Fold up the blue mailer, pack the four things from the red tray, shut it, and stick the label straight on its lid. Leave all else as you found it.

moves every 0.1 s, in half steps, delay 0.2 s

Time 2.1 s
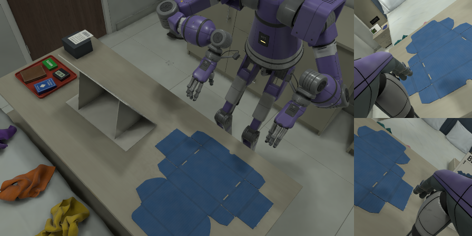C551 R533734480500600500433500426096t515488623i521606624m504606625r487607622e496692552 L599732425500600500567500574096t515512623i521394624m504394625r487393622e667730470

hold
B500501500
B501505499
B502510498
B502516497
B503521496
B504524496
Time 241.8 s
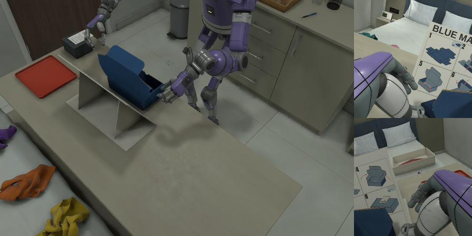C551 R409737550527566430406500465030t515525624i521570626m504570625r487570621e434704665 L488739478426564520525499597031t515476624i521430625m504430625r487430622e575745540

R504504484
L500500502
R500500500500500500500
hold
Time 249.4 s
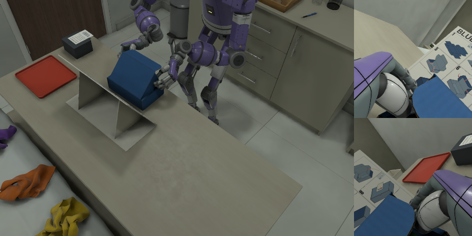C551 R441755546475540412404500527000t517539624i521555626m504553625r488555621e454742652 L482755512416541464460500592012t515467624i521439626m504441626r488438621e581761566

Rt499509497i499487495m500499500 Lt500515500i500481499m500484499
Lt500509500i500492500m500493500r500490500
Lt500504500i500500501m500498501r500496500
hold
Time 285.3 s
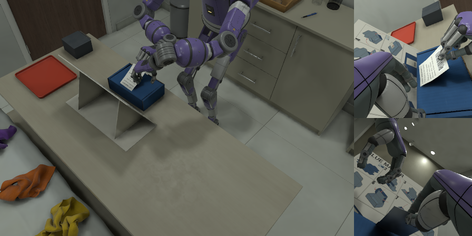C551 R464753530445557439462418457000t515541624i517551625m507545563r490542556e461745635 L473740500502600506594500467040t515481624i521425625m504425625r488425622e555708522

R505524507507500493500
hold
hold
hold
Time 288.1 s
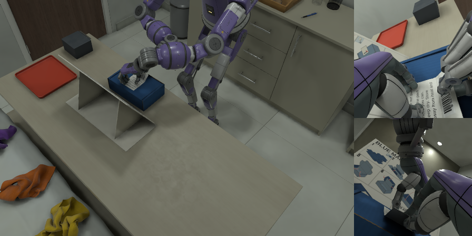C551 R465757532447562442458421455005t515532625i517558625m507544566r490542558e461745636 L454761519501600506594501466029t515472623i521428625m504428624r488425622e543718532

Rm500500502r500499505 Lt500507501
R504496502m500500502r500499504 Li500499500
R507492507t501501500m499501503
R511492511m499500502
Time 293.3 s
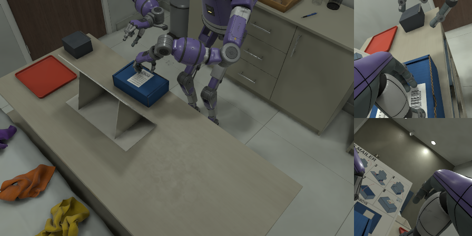C551 R447742569447562442458421454040t515509625i515584625m506544574r490540566e445727674 L469759537502600507595500469040t515480624i521426625m504425626r488425622e563726527

L544432463m500492500
R502500500 L558452452
L567468445
L569476441e560476483
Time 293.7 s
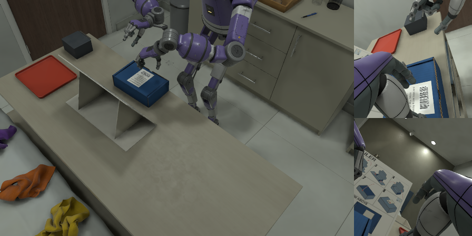C551 R447742569447562442458421454040t515509625i515584625m506544574r490540566e445727674 L480746529501600506595501469060t515491624i521416625m504416625r488415622e569721523

L569480441
L569478439
L571482442
L567482445
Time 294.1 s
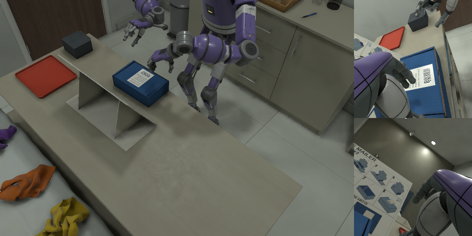C551 R447742569447562442458421454040t515509625i515584625m506544574r490540566e445727674 L495741516501600507595501469060t515491624i521416625m504416625r488415622e582717520

L542488466
L513496489
hold
L498500500
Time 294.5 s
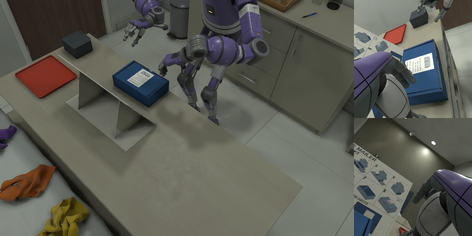C551 R447742569447562442458421454040t515509625i515584625m506544574r490540566e445727674 L502739511502600507595501469060t515491624i521416625m504416625r488415622e589715519

hold
hold
hold
hold
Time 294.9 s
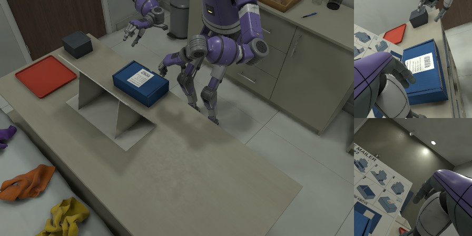C551 R447742569447562442458421454040t515509625i515584625m506544574r490540566e445727674 L502739510502600507595500469060t515491624i521416625m504416625r488415622e589715519

hold
hold
hold
hold
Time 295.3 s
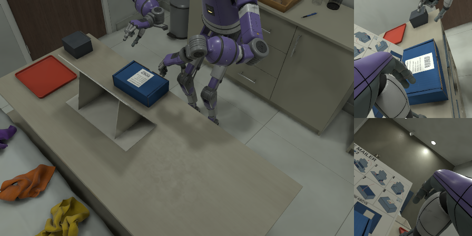C551 R447742569447562442458421454040t515509625i515584625m506544574r490540566e445727674 L502739510502600507595500469060t515491624i521416625m504416625r488415622e589715519

done
